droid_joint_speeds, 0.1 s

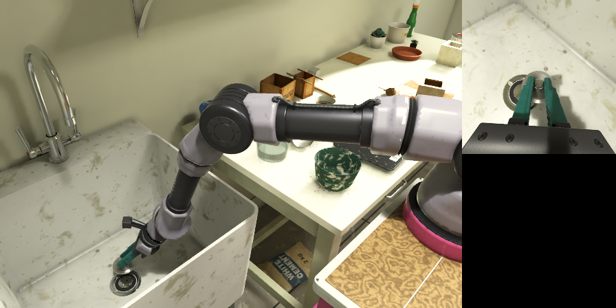R joints -27 91 -1 68 143 27 11, 886 279 60, 49 45 -75, 67 -74 -1, 19. Camera 153 536 966, 59 -55 -59, -68 -73 0

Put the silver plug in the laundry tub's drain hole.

[-0.21, 0.13, -0.10, -0.03, 0.25, 0.11, -0.08, 1.00]
